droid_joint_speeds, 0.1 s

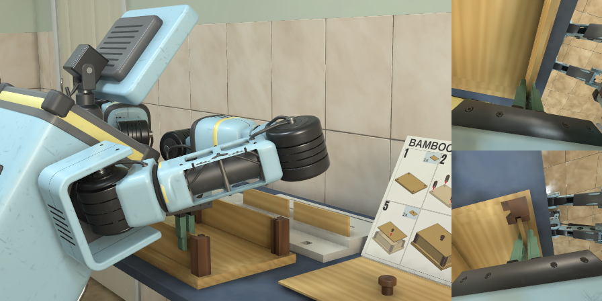R joints 142 36 -93 143 -76 84 15, 304 -123 73, 0 -1 -100, -100 -1 0, 6. L joints 140 31 -92 141 103 -83 19, 302 100 72, 0 0 -100, -100 -1 0, 6. Torso joints 292. Base. Camera -381 -1287 503, 55 81 -17, 82 -57 -2

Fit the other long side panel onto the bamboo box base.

[0.00, 0.00, 0.00, 0.00, -0.01, 0.00, 0.01, 0.72, 0.00, -0.03, -0.01, -0.03, -0.02, -0.01, -0.02, 0.72, 0.000, 0.000, 0.000, 0.00]
